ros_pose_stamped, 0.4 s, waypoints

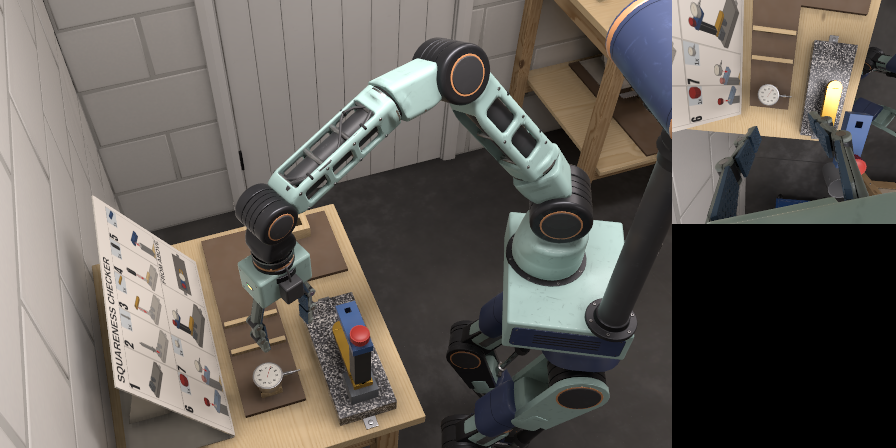R 475 280 220, -1 0 -100, -67 -74 0, 76. Base. Camera 242 964 1295, 13 -64 -75, -99 -16 -3
pose: {position: {x: 0.4749, y: 0.2795, z: 0.2198}, orientation: {x: 0.934, y: -0.358, z: -0.004, w: 0.001}}
gripper: {position: 0.0757}
base: {forward: 0.0000, left: 0.0000, turn_left: 0.000}

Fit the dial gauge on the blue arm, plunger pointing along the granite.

pose: {position: {x: 0.5045, y: 0.2800, z: 0.1695}, orientation: {x: 0.996, y: -0.087, z: 0.000, w: 0.001}}
gripper: {position: 0.0755}
base: {forward: -0.0002, left: 0.0004, turn_left: 0.000}
